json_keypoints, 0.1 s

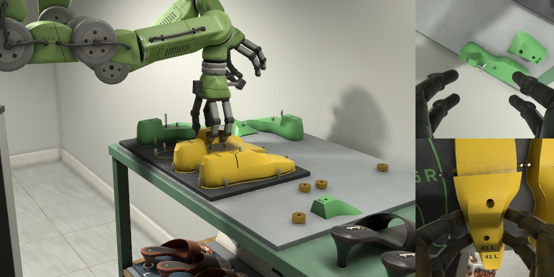R 480 14 98, -5 -3 -100, 48 -88 1, 48, tips 18 -32 146, 18 32 146, -18 30 146, -18 -24 145. L 596 270 202, 53 7 -85, -70 60 -39, 70, tips 18 43 146, 18 -43 146, -18 -43 146, -18 43 146. Base. Camera 437 -1255 474, 3 96 -29, 100 -3 0
{"right": {"points": [485.9, 17.9, 217.3, 463.4, 43.6, 97.3, 495.8, -16.1, 97.7], "thumb": [18.3, -32.3, 146.0], "index": [18.4, 31.7, 146.3], "middle": [-18.4, 30.2, 146.2], "ring": [-18.4, -23.9, 145.3]}, "left": {"points": [532.4, 262.3, 303.7, 564.8, 297.2, 184.8, 627.3, 243.4, 219.8], "thumb": [18.3, 43.0, 146.4], "index": [18.4, -42.6, 146.4], "middle": [-18.4, -43.0, 146.5], "ring": [-18.4, 42.9, 146.5]}, "base": [0.0, 0.0, 0.000]}

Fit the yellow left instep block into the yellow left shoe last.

{"right": {"points": [486.0, 17.7, 211.5, 467.2, 37.1, 91.6, 492.6, -9.7, 91.9], "thumb": [18.2, 5.6, 130.0], "index": [18.4, -18.2, 119.3], "middle": [-18.4, -18.2, 119.8], "ring": [-18.4, 18.1, 122.3]}, "left": {"points": [532.4, 262.3, 303.7, 564.8, 297.3, 184.8, 627.3, 243.4, 219.7], "thumb": [18.3, 42.8, 147.1], "index": [18.4, -42.6, 147.1], "middle": [-18.4, -43.5, 147.1], "ring": [-18.4, 43.3, 147.1]}, "base": [0.0, 0.1, 0.000]}
